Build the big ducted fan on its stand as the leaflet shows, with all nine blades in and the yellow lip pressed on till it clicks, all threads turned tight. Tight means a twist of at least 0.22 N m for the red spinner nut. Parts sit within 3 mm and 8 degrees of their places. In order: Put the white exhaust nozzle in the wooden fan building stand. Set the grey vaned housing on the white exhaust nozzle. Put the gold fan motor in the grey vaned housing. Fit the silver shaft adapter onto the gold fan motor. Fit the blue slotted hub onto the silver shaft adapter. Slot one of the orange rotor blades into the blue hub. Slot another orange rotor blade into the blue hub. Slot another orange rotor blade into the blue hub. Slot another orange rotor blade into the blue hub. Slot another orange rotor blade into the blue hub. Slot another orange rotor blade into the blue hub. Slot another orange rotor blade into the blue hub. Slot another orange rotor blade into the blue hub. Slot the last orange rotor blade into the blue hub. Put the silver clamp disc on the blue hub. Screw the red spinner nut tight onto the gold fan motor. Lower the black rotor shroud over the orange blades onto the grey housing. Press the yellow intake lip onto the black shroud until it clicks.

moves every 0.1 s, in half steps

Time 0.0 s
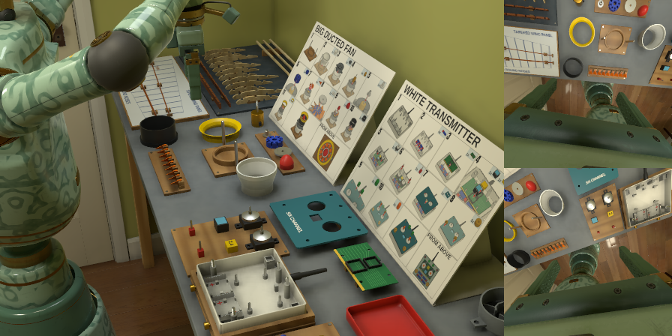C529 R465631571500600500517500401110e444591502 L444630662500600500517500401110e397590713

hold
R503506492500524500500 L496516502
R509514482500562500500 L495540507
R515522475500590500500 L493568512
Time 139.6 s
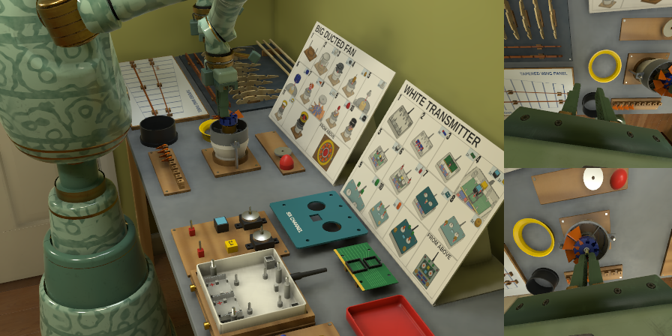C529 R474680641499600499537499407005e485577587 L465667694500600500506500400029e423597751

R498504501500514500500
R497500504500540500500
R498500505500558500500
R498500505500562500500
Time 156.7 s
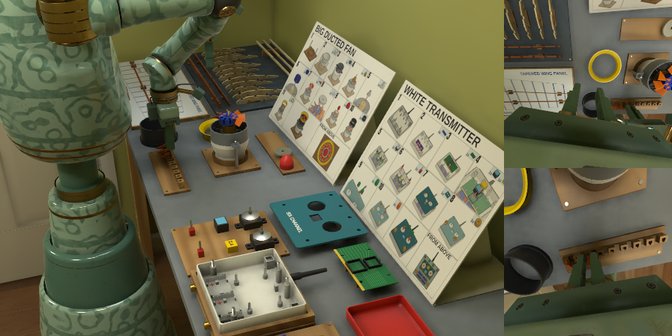C529 R438702642499600499529499404010e479596609 L464667694500600500506500400029e423597751

R499500498
hold
hold
hold
R500508500
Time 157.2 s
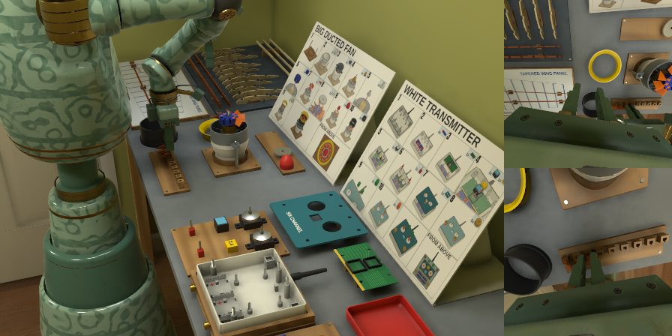C529 R438702642499600499529500404010e479597609 L464667694500600500506500400029e423597751

R499518498e500524496
R497518499e502530490
R500512500e503524488
R500506500e503514492
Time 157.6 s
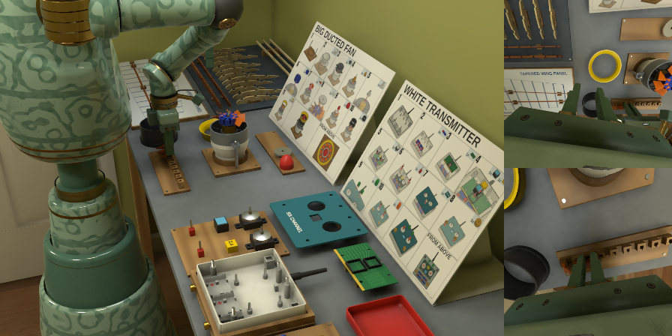C529 R438706642499600499529500404010e480602607 L465667694500600500506500400029e423597751

hold
hold
hold
R499500498500500500496
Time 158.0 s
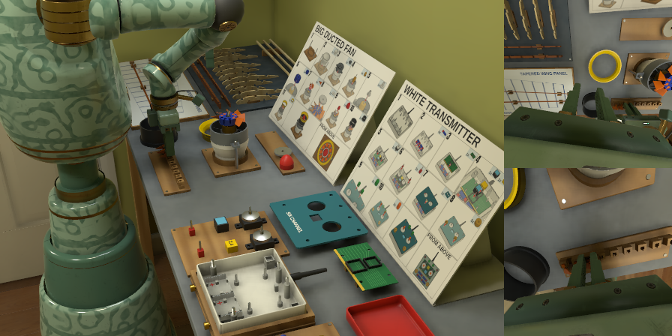C529 R438706642499600499529500404010e480602607 L465667694500600500506500400029e423597751

hold
hold
hold
R499498498
R498488501
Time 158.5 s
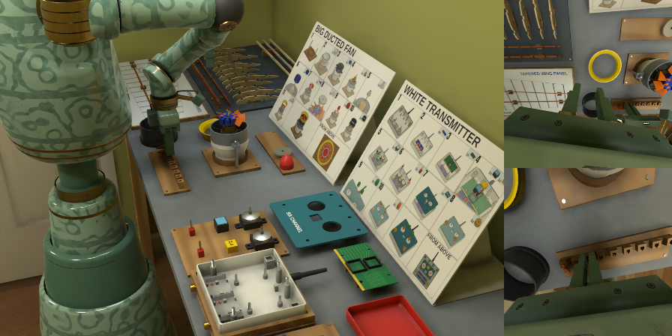C529 R438705642499600500529500404006e480602607 L465667694500600500506500400029e423597751

R500474500
R502466499
R506460499
R520452499500498500500
